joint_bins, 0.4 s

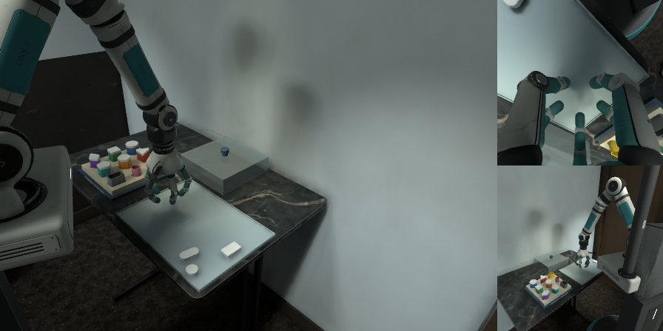R joints -29 26 130 1 24 -69, 399 194 844, 0 1 -100, -12 99 1, 60, tips 0 -38 146, 36 -12 146, 22 30 146, -22 31 146, -36 -11 146. Torso joints 681. Base. Camera 255 -662 1455, 37 77 -51, 91 -41 4

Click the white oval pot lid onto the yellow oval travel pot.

176 122 145 126 117 47 97 128 128 128 128 128 128 128 128 128 128 128 128 128 128 128 128 128 128 128
